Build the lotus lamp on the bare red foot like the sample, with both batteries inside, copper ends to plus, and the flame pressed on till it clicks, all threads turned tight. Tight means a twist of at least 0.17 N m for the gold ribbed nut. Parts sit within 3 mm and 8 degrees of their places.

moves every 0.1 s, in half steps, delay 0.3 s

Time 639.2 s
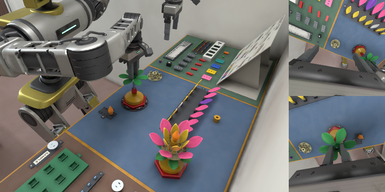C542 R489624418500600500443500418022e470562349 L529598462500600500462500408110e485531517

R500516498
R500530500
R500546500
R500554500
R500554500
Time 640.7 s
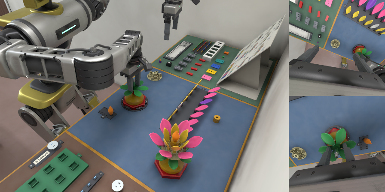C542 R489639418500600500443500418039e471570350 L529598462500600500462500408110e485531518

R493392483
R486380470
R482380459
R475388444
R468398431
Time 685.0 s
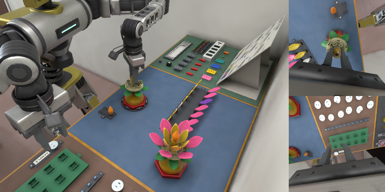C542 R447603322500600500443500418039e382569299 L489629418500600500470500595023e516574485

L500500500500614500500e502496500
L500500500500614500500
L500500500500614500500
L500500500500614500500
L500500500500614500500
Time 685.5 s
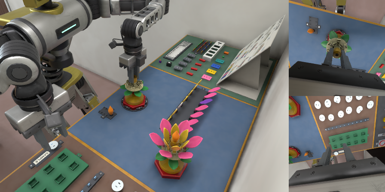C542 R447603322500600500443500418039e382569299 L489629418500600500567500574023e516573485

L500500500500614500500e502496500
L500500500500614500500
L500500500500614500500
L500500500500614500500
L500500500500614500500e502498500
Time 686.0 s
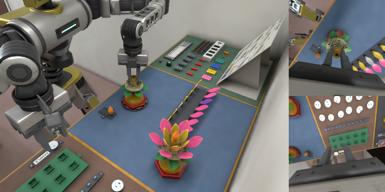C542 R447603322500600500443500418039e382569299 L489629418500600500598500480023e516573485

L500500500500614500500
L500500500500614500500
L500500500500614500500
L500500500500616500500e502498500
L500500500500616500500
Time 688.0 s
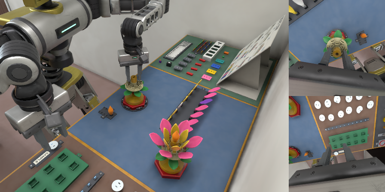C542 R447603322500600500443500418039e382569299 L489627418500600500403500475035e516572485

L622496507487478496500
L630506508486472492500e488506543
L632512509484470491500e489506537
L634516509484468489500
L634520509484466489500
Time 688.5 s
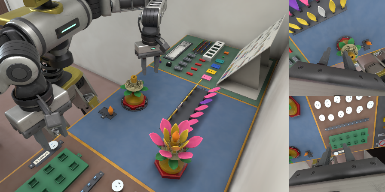C542 R447603322500600500443500418039e382569299 L509621420502600493407499464039e514571495

L634522509483464487500
L634524509483464485500
L632530507485468485500
L630534508487470486500
L626544508490472488500
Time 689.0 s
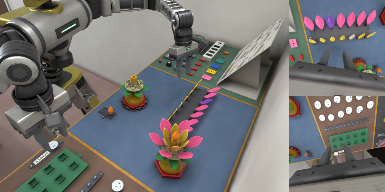C542 R447603322500600500443500418039e382568299 L545625422514597482421500438039e512574500

L614550509492478489500
L578550505494486491500
L543544500497492494500
L518526497499496496500
hold
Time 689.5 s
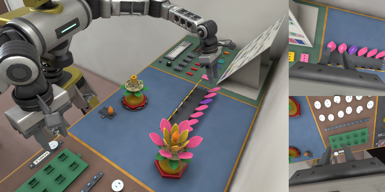C542 R447603322500600500443500418039e382568299 L578635426530593477440500420039e514580493

L500500498
hold
hold
hold
hold
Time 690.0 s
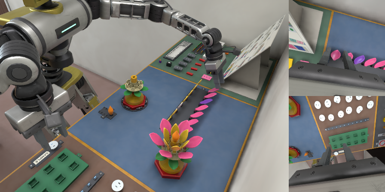C542 R447603322500600500443500418039e382568299 L584641426533592477443500418039e515583489

L500512498
L499524496
L498532498
L500532500
L500520500
L500508500500500500489
L500502500
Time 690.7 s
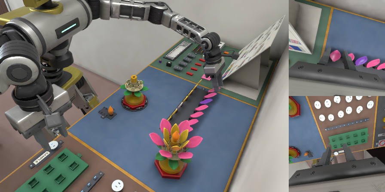C542 R447603322500600500443500418039e382568299 L583646425533592477443500418039e514585488

hold
hold
L500498500
L500480500
L496454501500498500500
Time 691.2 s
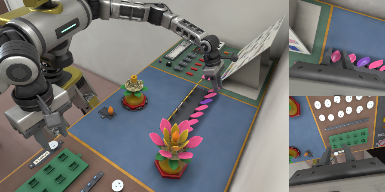C542 R447603322500600500443500418039e382568299 L583648425533592477443500418030e514586488

L472426503500482500500
L444408507500464500500
L414414510500444500500
L395428514500430500500
L383444516500418500500
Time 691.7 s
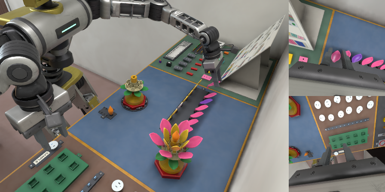C542 R447603322500600500443500418039e382568299 L580636426535591480450500413029e514582491

Re500502500 L377452519500410500500e503468493
L371458519500402500500
L367464519500400502500
L367470517500402502500e511482451
L367476517502404502500e507454452
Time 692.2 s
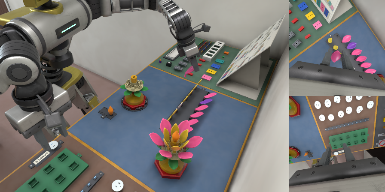C542 R447603322500600500443500418039e382569299 L551619430541591507518499402029e513572497

L363482516502408502500e500428457
L358490515502412502500e492418461
L360506513502422502500e489422461
L368522511502432502500e484426460
L404534508500452502500e490458471
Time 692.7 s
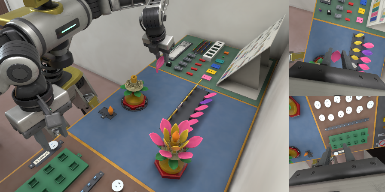C542 R447603322500600500443500418039e382569299 L515613434522591535586499450029e515562487

L446540504501472504500e500496480
L478530502501488504500e504508489
L492512502500496502500
hold
hold
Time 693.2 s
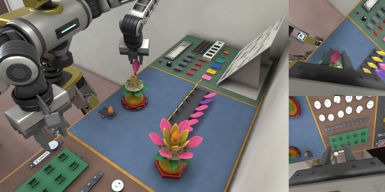C542 R447603322500600500443500418039e382569299 L491620436504591542600500492029e513549478

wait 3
L504502499498504498500
L506504499498508498500
L506508501
L502514502
L500518500500500498500
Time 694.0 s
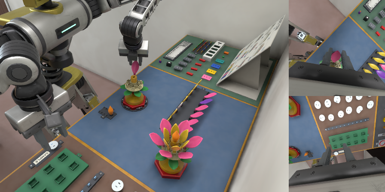C542 R447603322500600500443500418039e382569299 L491620436504591542600499491029e513549478

L500518500
L500512500
hold
hold
hold
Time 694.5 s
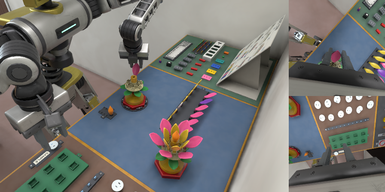C542 R447603322500600500443500418039e382569299 L492624436506591541599498489029e513551478

L500498500500500500509
L500494500
L500480500
L504466499
L525462493496494501500
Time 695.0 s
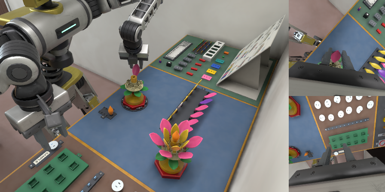C542 R447603322500600500443500418039e382569299 L492624436506591541599498489039e514551478

L552468486490488502500
L584486480482478501500
L609502473476468501500
L618514469469460498500e500522541
L622522466464454495500
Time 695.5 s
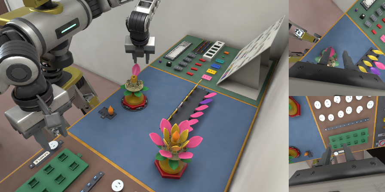C542 R447603322500600500443500418039e382569299 L499616434503593536600499495038e512549482

L622526467461450489500
L624528466459448486500
L626530466460446481500
L626532468463446479500
L624536468467450476500e505526495
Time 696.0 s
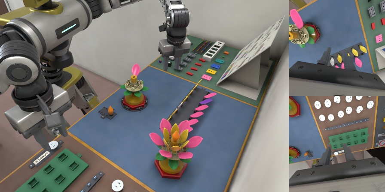C542 R447603322500600500443500418039e382569299 L531621426499600506594499535038e513556491

L623542470471454475500e508526480
L617550474475460476500
L605556476482466479500
L572552482487478484500
L539544489492488491500
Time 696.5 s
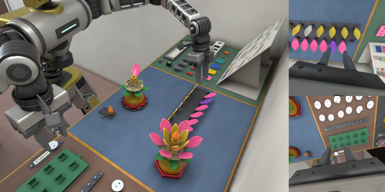C542 R447603322500600500443500418039e382569299 L563630419521596480569500573038e514564491

L513526495497494494500
hold
hold
hold
hold
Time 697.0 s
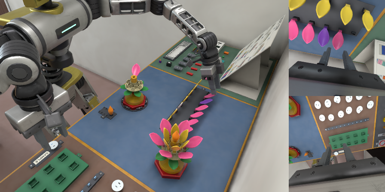C542 R447603322500600500443500418039e382569299 L577641416533591477557500582038e516572484

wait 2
L500512498
L500524498
L500534498
L500532498
L500520500
L500508500500500500490
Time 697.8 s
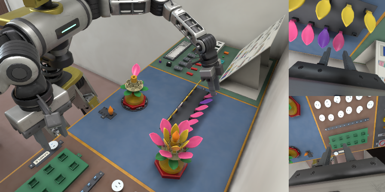C542 R447603322500600500443500418039e382569299 L577643416533591477557500582038e516573484

hold
L500502500
hold
L502498500
L502482500
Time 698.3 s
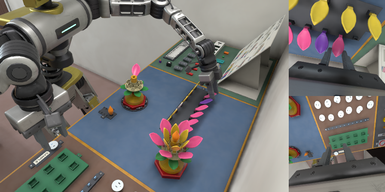C542 R447603322500600500443500418039e382569299 L577648415533591477557500582033e516575483

L498458500500498500500
L478428502500490500500
L454412507500480500500
L429414510500468500500
L407430514500460500500e486442533
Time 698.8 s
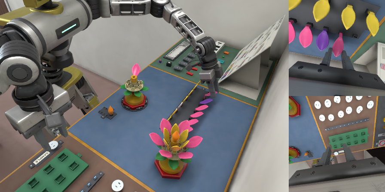C542 R447603322500600500443500418039e382569299 L577644415534591477557500582030e516573484

L391446517500452500500e486446523
L385456518500446500500e488454510
L381464519500444502500e491462498
L379472519500444502500e495468483
L377478517502444500500e497466476
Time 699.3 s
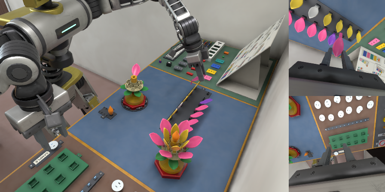C542 R447603322500600500443500418039e382569299 L557623418540591488529500596030e513559492

L375486518502448500500e499472464
L375496518502456502500e500478457
L383508516502462502500e503486453
L417522512502474502500e506498458
L452528505500486502500e507506470
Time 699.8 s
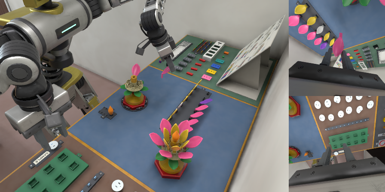C542 R447603322500600500443500418039e382569299 L525616423542590508480501598030e511550488

L478522504500494502500
hold
hold
hold
hold
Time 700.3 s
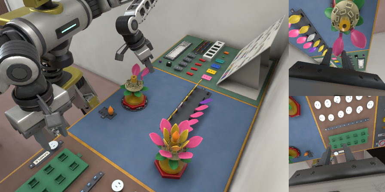C542 R447603322500600500443500418039e382569299 L506620425540590516461501592030e512549480

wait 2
L500508498502498500500
L500514498
L500520498502498500500
L500520500
L500514500
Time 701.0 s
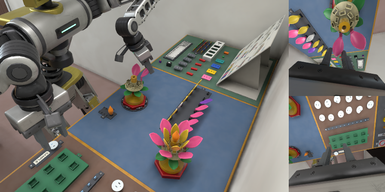C542 R447603322500600500443500418039e382569299 L506621425539590517460500592030e513549479

hold
hold
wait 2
L500500500500500500508
L500496500
L500478500
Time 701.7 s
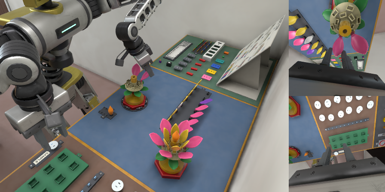C542 R447603322500600500443500418039e382569299 L506624425539590518460499592030e513551477

L504462497500502500500
L527460481500510500500
L555472459500520502500
L584492437498536502500
L599512424498550500500e506518491
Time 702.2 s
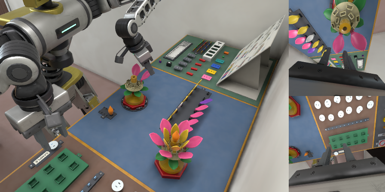C542 R447603322500600500443500418039e382569299 L506620425539590518460499592038e513549478

L605528419498562500500e508526486
L604536417498568500500e510532486
L603544419498570500500
L599550422498568500500
L592562427498562500500
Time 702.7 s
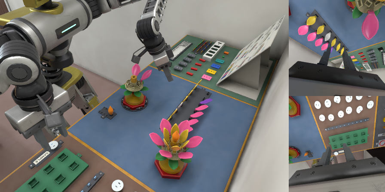C542 R447603322500600500443500418039e382569299 L528619409541591503495499600038e514552477

L581568434498552498500
L555564455498536498500
L528552476498520498500
L510530490
L502512498500502500500
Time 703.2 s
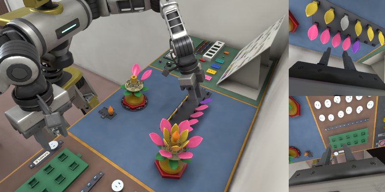C542 R447603322500600500443500418039e382569299 L553634389535592480550500587038e516566468

hold
hold
hold
hold
hold
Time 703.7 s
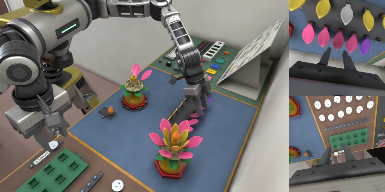C542 R447603322500600500443500418039e382569299 L556641386533592477557500582038e516571465

L500510498
L499522496
L498532498
L500534500
L500522500
L500508500500500500490
hold
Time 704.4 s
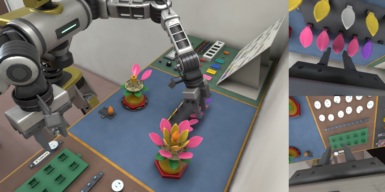C542 R447603322500600500443500418039e382569299 L556646386533592477557500582038e516573464

L500502500
hold
L500498500
L500478500
L496450501500502500500
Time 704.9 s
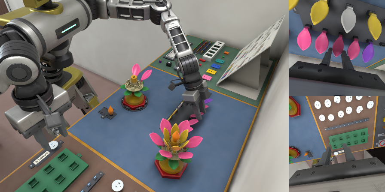C542 R447603322500600500443500418039e382569299 L556648386533591477557500582030e516575464

L471420506500514498500e502448530
L441402511500530498500e500436553
L408410518500546500500e497442568
L386426522500556500500
L370444525500564500500
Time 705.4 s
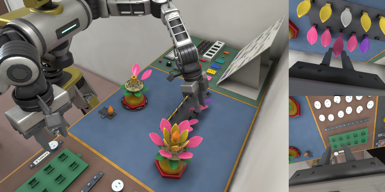C542 R447603322500600500443500418039e382569299 L552635387532591474563500578030e516569467

L364454526498568500500
L361466529498570502500
L359474531500568502500e490488545
L359488531500560500500
L367502529500550500500
